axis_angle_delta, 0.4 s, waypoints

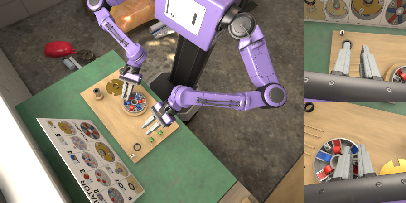R 509 5 855, 67 27 -69, 38 -93 0, 15. L 575 203 911, 74 -20 -64, -25 -97 0, 22. Base. Camera 791 377 1714, -36 -27 -89, -67 74 5

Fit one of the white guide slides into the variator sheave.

right position: 0.0 0.0 -0.9; rotation: 0.76 0.03 -0.65 0.1; gripper: 1.2
left position: 0.0 0.0 0.0
base: 0.0 0.0 0.0
